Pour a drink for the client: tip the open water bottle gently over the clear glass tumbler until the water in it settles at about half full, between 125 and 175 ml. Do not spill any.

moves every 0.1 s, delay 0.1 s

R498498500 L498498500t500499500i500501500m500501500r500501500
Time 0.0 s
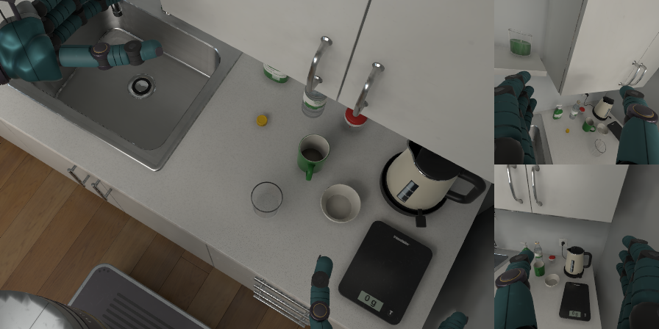C570 R559747275546508588588489454202t500381732i537616735m500616735r463616735e484634193 L442715402588507546546471416202t500620732i537383734m500383734r463383734e316623309

L499500499t500494500i500506500m500506500r500506500
L501503499t500488500i500512500m500512500r500512500
L506510498500500501500t500489500i500512500m500512500r500512500
L510515498501499503500t500490500i500511500m500511500r500511500
L516522496501499504500t500493500i500511500m500511500r500511500
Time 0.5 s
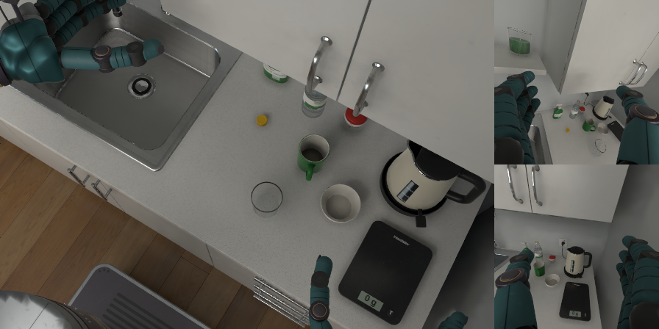C570 R559747275546508588588489454202t500381732i537616735m500616735r463616735e484634193 L443717401588508546546471416186t500609732i537394735m500394735r463394735e318623310

L520529495500499505500t500494500i500511500m500511500r500511500
L524535495500499505500t500494500i500511500m500511500r500511500
L527537495501499506500t500493500i500511500m500511500r500511500
L528540494501499507500t500492500i500511500m500511500r500511500
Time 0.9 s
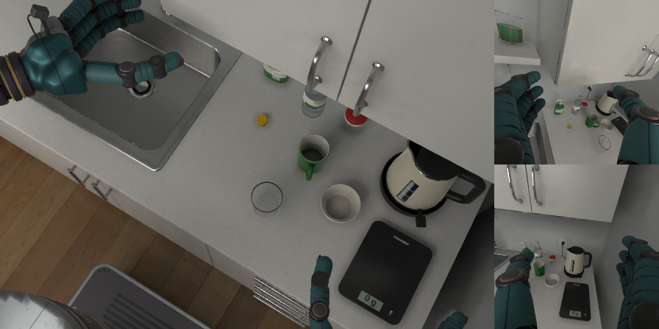C570 R559747275547508588588489454202t500381732i537616735m500616735r463616735e484634193 L452729400587513547549475416166t500601733i537407735m500407735r463408735e329625318

L528540493500499507500t500491499i500511500m500511500r500511500
L527540493500498507500t500491499i500512500m500512500r500512500e552512517
L528540493501498507500t500491499i500512500m500512500r500512500
L528540493501499507500t500490500i500512500m500512500r500512500
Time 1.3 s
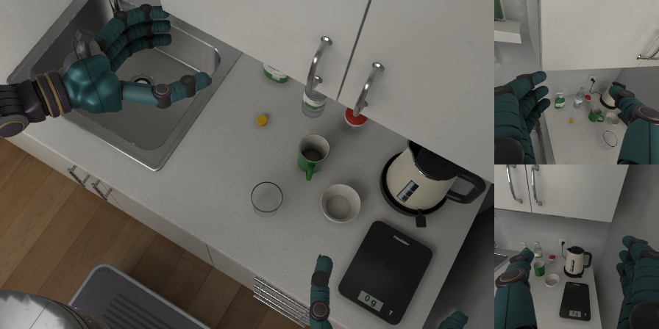C570 R559747275547508588588489454202t500381732i537616735m500616735r463616735e484634193 L463743399586519548551480417146t500593732i537419735m500419735r463419735e348629327

L528540494500499507500t500490500i500512500m500512500r500512500
L528540495500498507500t500489500i500512500m500512500r500512500
L528540494500498507500t500489500i500512500m500512500r500512500e554519505
L528540493501499507500t500488500i500505500m500505500r500505500e554521501
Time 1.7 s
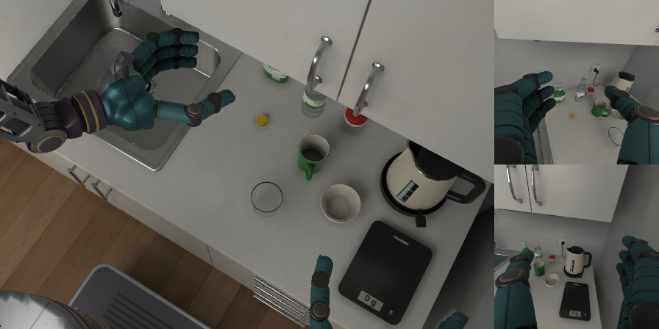C570 R559747275547508588588489454202t500381732i537616735m500616735r463616735e484634193 L476763397583527550554486417117t500581732i537435735m500435735r463435735e368636333

L528540493501499507500t500489500i500505500m500505500r500505500e552522499
R498498499 L528540494501498507500t500488500i500504500m500504500r500504500e549524498
L529538495500498507500t500488500e548524497
L529538496500498506500t500499500i500501500m500501500r500501500e546525496
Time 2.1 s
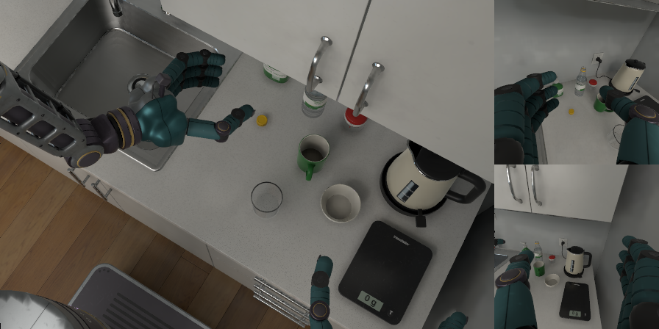C570 R559747275547508588588489454202t500381732i537616735m500616735r463616735e483634193 L488780394579533551556492418097t500568732i537443735m500443735r463443735e388645334

L529537499500499506500t500493499i500505499m500505499r500505499e543527496
L529537502500499505500t500497500i500501500m500501500r500501500e540529496
L530534506500499504500t500495500
L530533509500499504500t500497500i500501500m500501500r500501500
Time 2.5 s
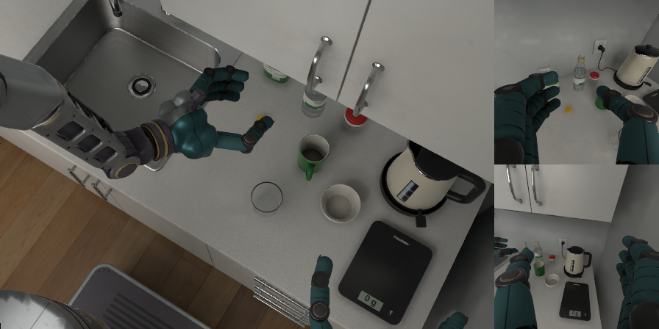C570 R559747275547508588588489454202t500381732i537616735m500616735r463616735e483634193 L499794394576538552558497418088t500562732i537446734m500446734r463446734e405655333

L529531512t500490499i500505499m500505499r500505499
L529528514500500502500t500498500i500499500m500499500r500499500
L528526516500500502500e525532503
L525522517
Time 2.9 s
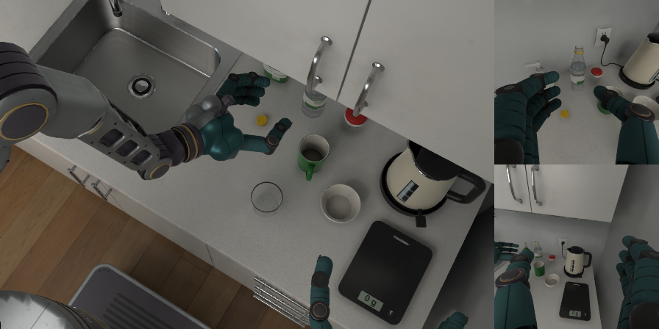C570 R559747275547508588588489454202t500381732i537616735m500616735r463616735e483634193 L514810399574541553559499419078t500555731i537449734m500449734r463449734e417668335

L520517515
L514512511
L509506507
L503501504
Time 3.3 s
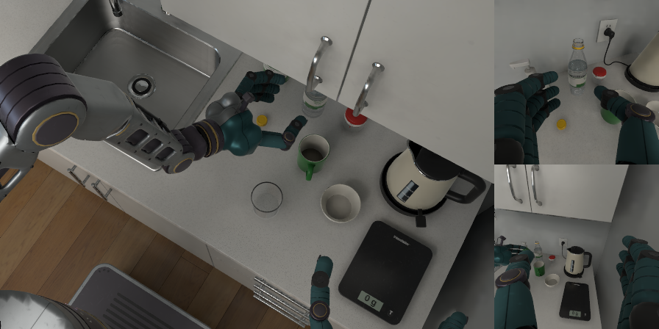C570 R559747275547508588588489454202t500381732i537616735m500616735r463616735e484634193 L523819405573542553558500419083t500557732i537446735m500446735r463446735e423678336

L500499502
hold
hold
hold
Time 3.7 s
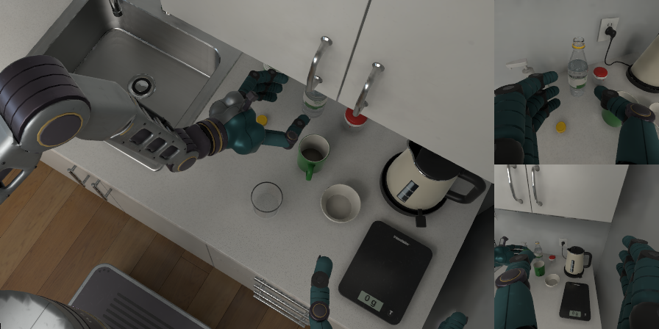C570 R559747275546508588588489454202t500381732i537616735m500616735r463616735e484634193 L524820406573542553558500419083t500557732i537445735m500445735r463445735e424679337

hold
L498497500
L497495500
hold
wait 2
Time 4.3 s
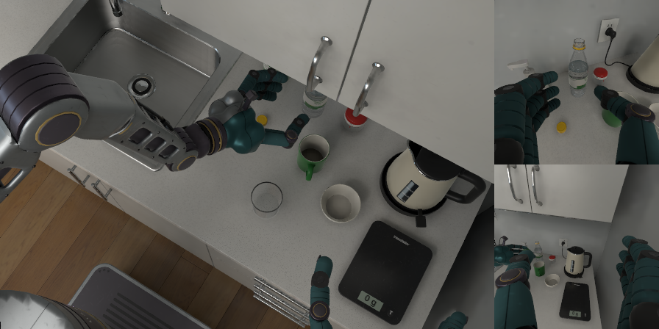C570 R559747275546508588588489455202t500381732i537616735m500616735r463616735e484634193 L524819407573542553559500419083t500557732i537445735m500445735r463445735e423679337

Lt500499500i500501500m500501500r500501500
L501499501
L505501503t500493499i500504499m500504499r500504499
L511504508t500498500i500501500m500501500r500501500
L517507511t500493499i500504500m500504500r500504500e511518500
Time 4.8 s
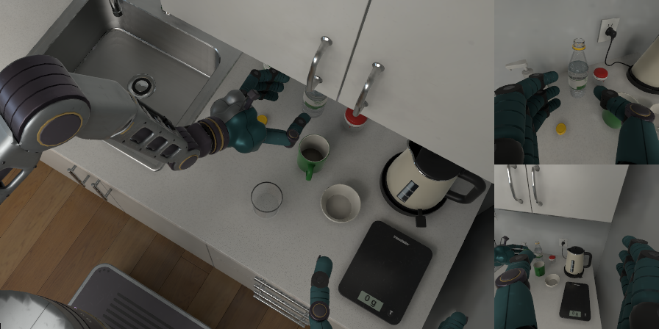C570 R559747275546508588588489454202t500381732i537616735m500616735r463616735e484634193 L526820407573542553558500419078t500554731i537447734m500447734r463447734e424680337

L522509515t500501501i500500501m500500501r500500501
L525510516
L524509516
L520508513
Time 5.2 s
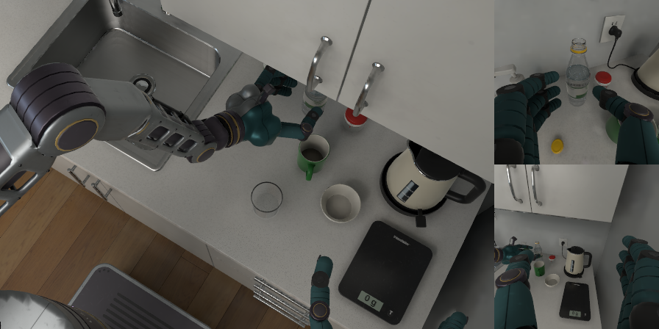C570 R559747275546508588588489454202t500381732i537616735m500616735r463616735e484634193 L535825414573542553558500419077t500553732i537448735m500448735r463448735e427687338

L515506511t500501500
L512505509
L509504507
L506502504e507512498
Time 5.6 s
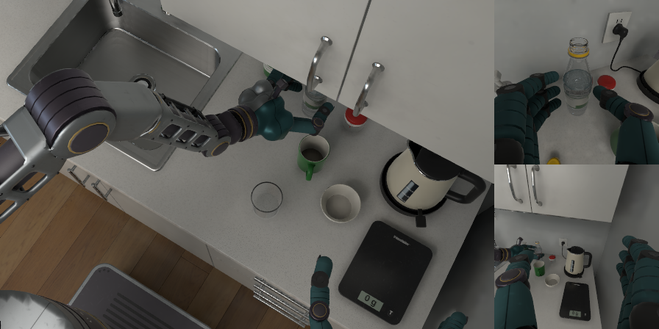C570 R559747275546508588588489454202t500381732i537616735m500616735r463616735e483634193 L542828418573543553558500419078t500554732i537448735m500448735r463448735e429694340

L502499502e505507497
hold
hold
hold
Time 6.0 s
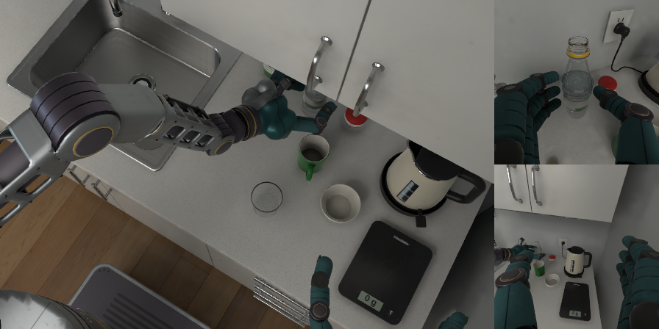C570 R559747275546508588588489454202t500381732i537616735m500616735r463616735e483634193 L544829419573542553558500419078t500554732i537448735m500448735r463448735e431696340

hold
Lt500495500i500506500m500506500r500506500
hold
Lt500495500
Lt500494500i500506500m500506500r500506500
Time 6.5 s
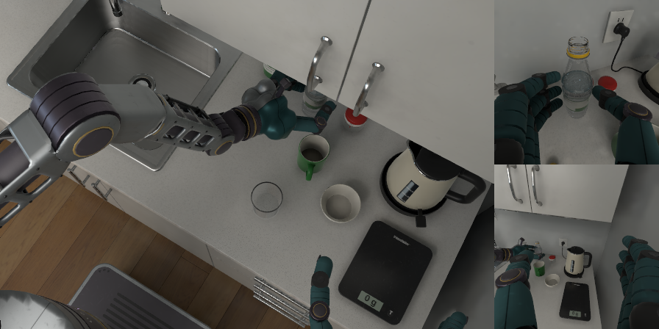C570 R559747275546508588588489454202t500381732i537616735m500616735r463616735e483634193 L544829419573542553558500419070t500551732i537453735m500453735r463453735e431696339

Lt500494500i500506500m500506500r500506500
Lt500494500i500506500m500506500r500506500
Lt500494500i500506500m500506500r500506500
Lt500500499i500506500m500506500r500501500
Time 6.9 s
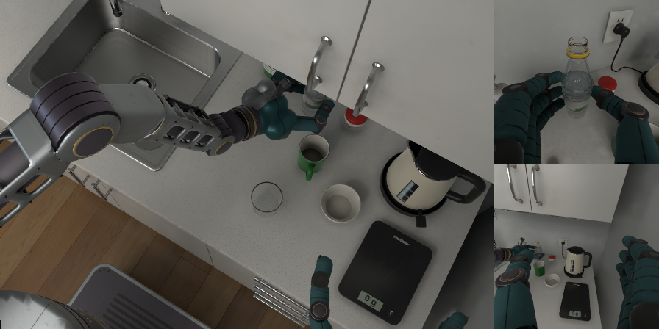C570 R559747275546508588588489454202t500381732i537616735m500616735r463616735e483634193 L544829419573542553558500419059t500546732i537459735m500458735r463458735e431696339

Li500506499m500501499
Li500506499m500500499
Lt500499500i500506500
Lt500499500i500499500m500501500r500501499
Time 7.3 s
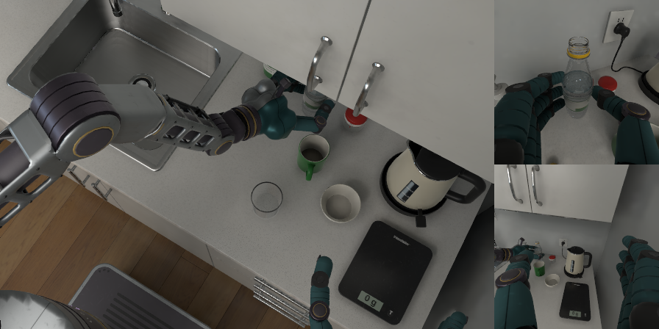C570 R559747275546508588588489454202t500381732i537616735m500616735r463616735e483634193 L544829419573542553558500419060t500547732i537465734m500459735r463459735e431696339

Lt500492498i500502499m500505499r500505498
Lt500485496i500506498m500508498r500509498
Lt500479494i500510497m500511497r500511497
Lr500511498
Li500510497m500511497
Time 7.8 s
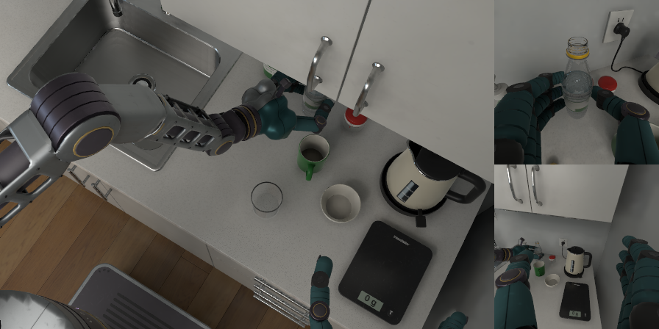C570 R559747275546508588588489454202t500381732i537616735m500616735r463616735e483634193 L544829419573542553558500419055t500544731i537466734m500461734r463461734e431696339

Lm500511498r500511498
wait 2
L498494499
L496489498
L493479495
L489471490
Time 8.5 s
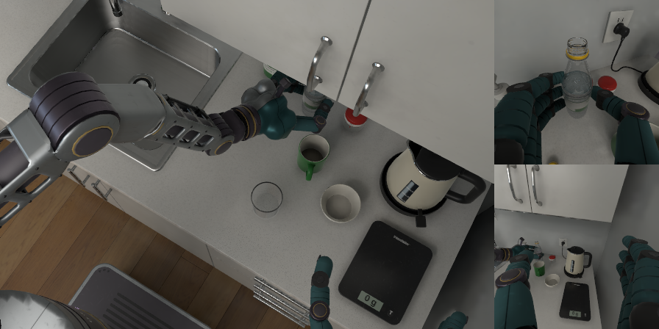C570 R560747275546508588588489454202t500381732i537616735m500616735r463616735e483634193 L543828419573543553558500419054t500544731i537467734m500461734r463461735e430695339

L480468482501500501500
L471472474502501503500e493465483
L463481467503501504500e496467478
L460489464503501505500e498473478
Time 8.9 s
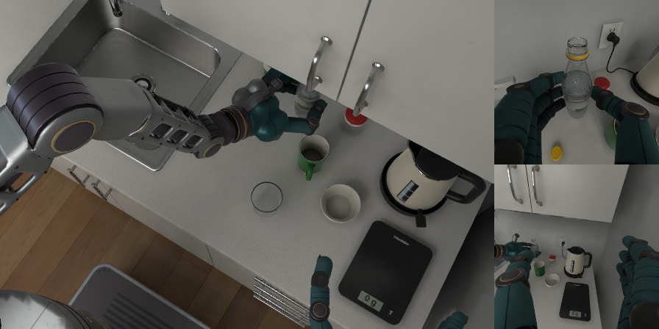C570 R559747275546508588588489455202t500381732i537616735m500616735r463616735e484634193 L536818412573543553558502419054t500544731i537467734m500461734r463461735e427682335

L458496462503501506500e500477477
L458497462504502507500e502479474
L458497462506502509500
L458498462507501511500
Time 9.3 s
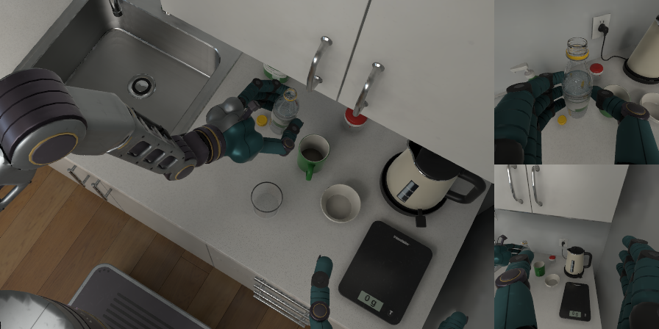C570 R559747275546508588588489455202t500381732i537616735m500616735r463616735e484634193 L522815400571546554556509418054t500544731i537467734m500461734r463461735e425671326

L459498463508500512500e510483455
L460499463508500514500e512485448
L462499464509500516500e514488440
L464500467510500517500e515492434
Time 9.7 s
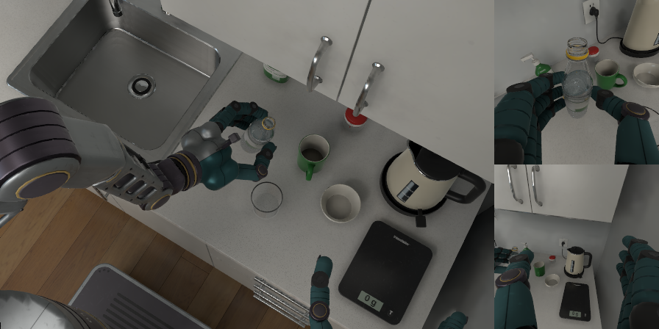C570 R559747275546508588588489455202t500381732i537616735m500616735r463616735e484634193 L504815382564551557551527418054t500544731i537467734m500462734r463461735e428663310

L468501470511500517500
L471500474510500516500
L476499478509499513500
L480499483507499510500
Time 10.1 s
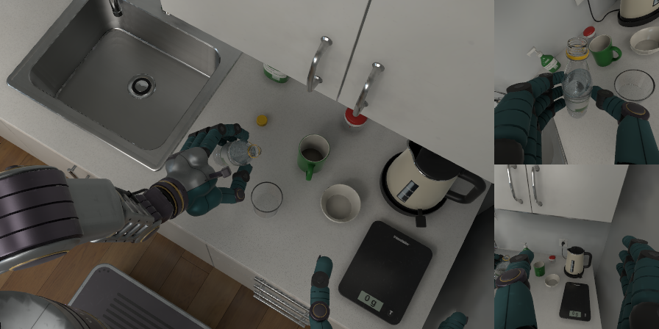C570 R559747275546507588588489454202t500381732i537616735m500616735r463616735e484634193 L491816370554556563541548422054t500544731i537467734m500462734r463462735e432660287

L486499488505499507500
L490499493503499505500
hold
L497498499
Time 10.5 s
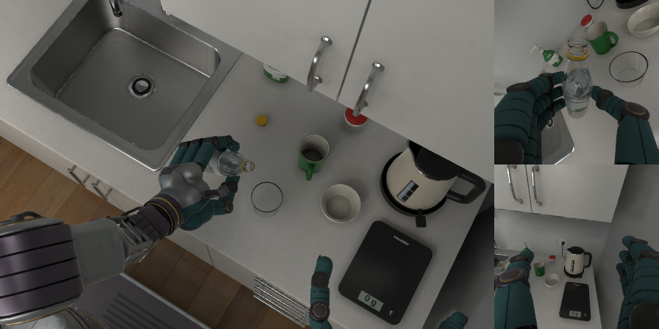C570 R559747275546508588588489454202t500381732i537616735m500616735r463616735e483634193 L486817365548557567535557426054t500544731i537467734m500462734r463462735e434661273

hold
hold
hold
hold
L497498499
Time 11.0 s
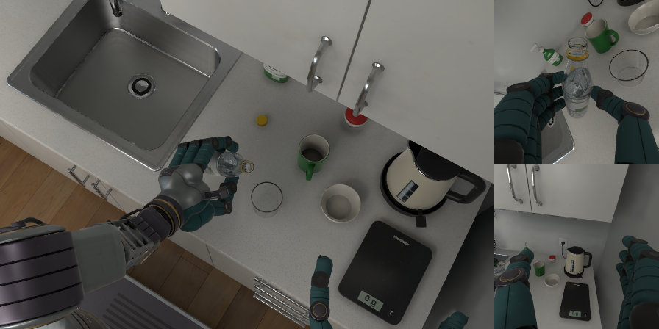C570 R559747275546508588588489454202t500381732i537616735m500616735r463616735e483634193 L485817365547557568535558427054t500544731i537467734m500462734r463462735e434661272

hold
hold
L499498500
hold
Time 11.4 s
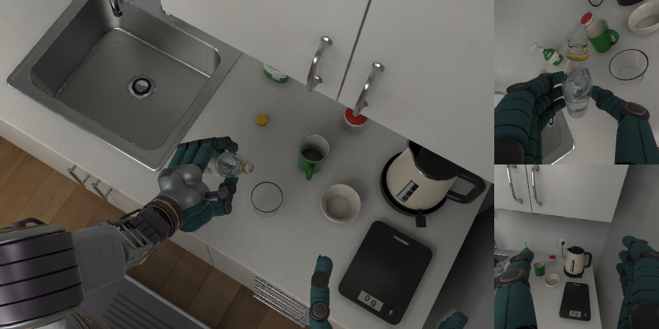C570 R559747275546508588588489454202t500381732i537616735m500616735r463616735e483634193 L485817365547557568535558427054t500544731i537467734m500462734r463462735e435661272

hold
hold
Le500501504
Le498498512
Le497497519
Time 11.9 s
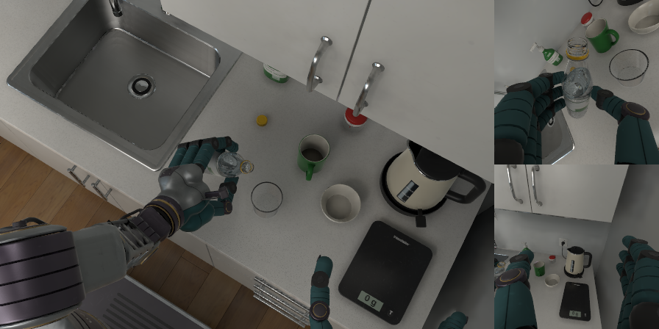C570 R559747275546508588588489454202t500381732i537616735m500616735r463616735e483634193 L485817365547557568535558427054t500544731i537467734m500462734r463462735e435661273

Le496496521
L500499498502500503500e498499513
L502503495504500506500
L503509494507500511500
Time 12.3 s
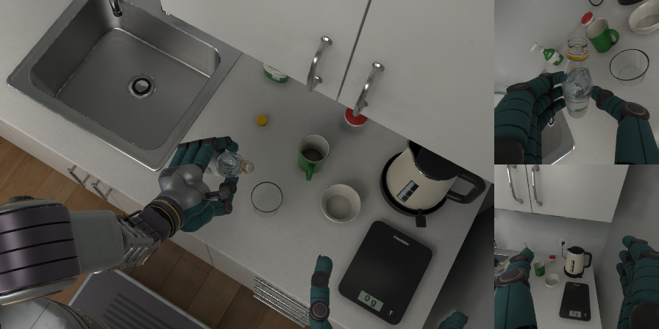C570 R559747275546508588588489455202t500381732i537616735m500616735r463616735e484634193 L485817365546557568535559427054t500544731i537467734m500462734r463462735e433660280

L504514494509500514500
L503517495511500516500
L500518497511500517500
L496514499511500517500
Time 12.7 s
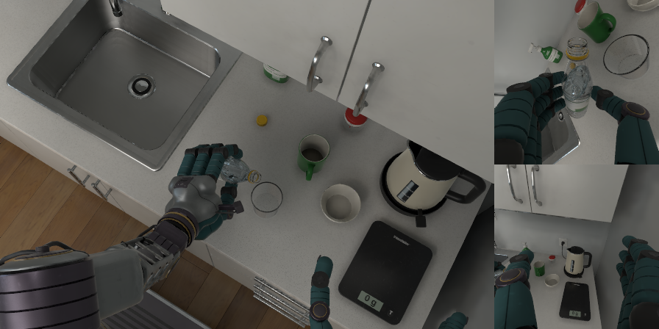C570 R560747275547508588588489454202t500381732i537616735m500616735r463616735e484634193 L487823363535556575523572435054t500544731i537467734m500462734r463462735e440669263

L495509501511500516500
L496501501511501515500e507535459
L497495500510501513500e504519481
L498491499508500510500e502506498
